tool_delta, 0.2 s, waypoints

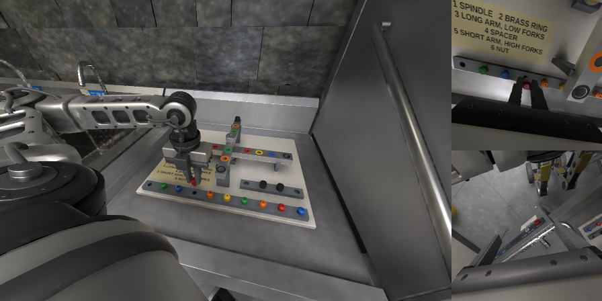R 324 119 -136, 0 100 0, -77 0 64, 110. L -92 333 293, 1 100 0, 98 0 -21, 17. Base. Head 40 38. Camera 415, 0 62 79, 100 0 0

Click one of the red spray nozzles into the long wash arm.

R500500499500500500500 L543504482500499501483 B500500500 E499500
